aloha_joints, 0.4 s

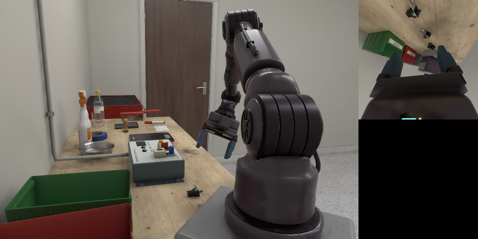R joints -32 54 -8 78 23 83 -17, 337 229 146, -60 4 -80, 40 -85 -34, 81. Camera -347 -53 393, 84 50 -21, 51 -86 1
[-0.551, 0.938, -0.140, 1.368, 0.406, 1.450, -0.289, 0.86]

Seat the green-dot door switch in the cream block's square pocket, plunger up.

[-0.491, 1.053, -0.156, 1.353, 0.650, 1.452, 0.069, 0.83]
